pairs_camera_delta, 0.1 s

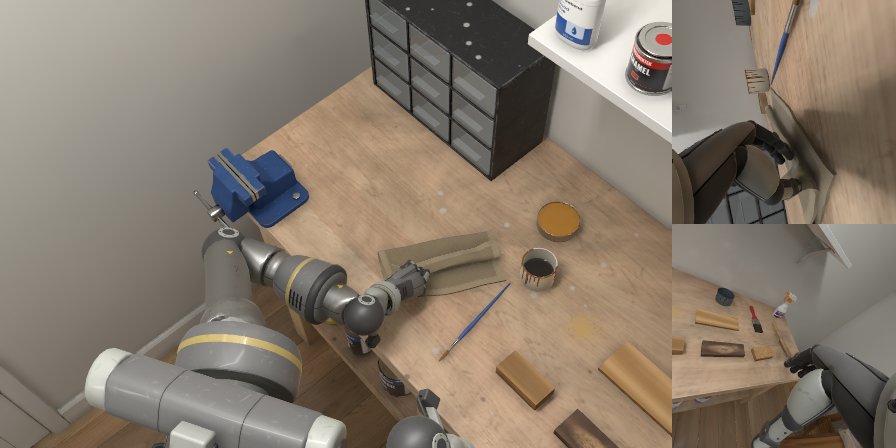R 213 349 1070, 11 54 84, 99 3 -15, 81, tips 13 -10 103, 18 89 104, 3 90 105, -11 90 102, -24 88 86. L 139 105 1601, -5 -30 95, -98 19 1, 25, tips 12 -20 104, 20 -56 106, 6 -59 105, -9 -34 52, -18 -33 48. Camera 1444, -11 -54 -84

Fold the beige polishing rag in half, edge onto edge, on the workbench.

R: position x=+0 y=+0 z=+0 | L: position x=-3 y=+0 z=+0 grip=+7 thumb thumb_x=+0 thumb_y=+3 thumb_z=+0 index index_x=+0 index_y=-6 index_z=-1 middle middle_x=+0 middle_y=-2 middle_z=+0 ring ring_x=+0 ring_y=+0 ring_z=+2 little little_x=+0 little_y=+0 little_z=+1
